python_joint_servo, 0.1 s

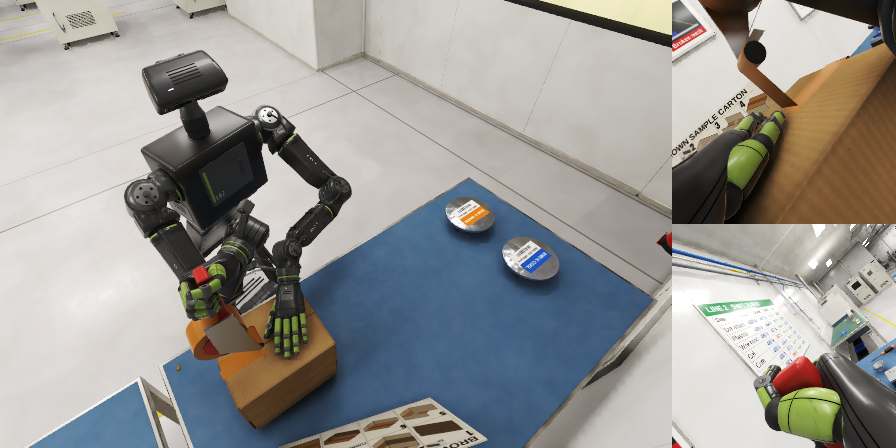R joints 53 11 -19 111 -69 -95 102, 523 -354 1334, 84 -54 -1, -52 -82 26, 0, tips 53 68 90, 19 33 75, 6 32 76, -8 27 75, -18 27 75. L joints 58 6 -79 93 18 -49 47, 476 -196 948, 27 -30 -91, -61 68 -41, 30, tips 55 -104 74, 27 -143 95, 4 -154 101, -18 -146 97, -40 -123 85. Torso joints 461. Base. Camera 856 -421 1851, -43 51 -75, 79 61 -3
right.servo_j([0.919, 0.187, -0.329, 1.938, -1.204, -1.663, 1.785])
right.gripper.move(0.000)
right.move_thumb(0.053, 0.068, 0.090)
right.move_index(0.019, 0.033, 0.075)
right.move_middle(0.006, 0.032, 0.076)
right.move_ring(-0.008, 0.027, 0.075)
right.move_little(-0.018, 0.027, 0.075)
left.servo_j([1.012, 0.101, -1.376, 1.630, 0.316, -0.864, 0.818])
left.gripper.move(0.030)
left.move_thumb(0.055, -0.104, 0.074)
left.move_index(0.027, -0.143, 0.095)
left.move_middle(0.004, -0.154, 0.101)
left.move_ring(-0.018, -0.146, 0.097)
left.move_little(-0.040, -0.123, 0.085)
torso.move(0.461)
base.move(0.000, 0.000, 0.000)

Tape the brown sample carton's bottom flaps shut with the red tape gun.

right.servo_j([1.035, 0.161, -0.310, 1.870, -1.071, -1.654, 1.674])
right.move_thumb(0.050, 0.078, 0.082)
right.move_index(0.019, 0.034, 0.072)
right.move_middle(0.006, 0.032, 0.073)
right.move_ring(-0.008, 0.027, 0.072)
right.move_little(-0.018, 0.028, 0.072)
left.servo_j([1.021, 0.097, -1.384, 1.614, 0.356, -0.873, 0.805])
left.gripper.move(0.015)
left.move_index(0.027, -0.142, 0.098)
left.move_middle(0.005, -0.146, 0.109)
left.move_ring(-0.017, -0.142, 0.101)
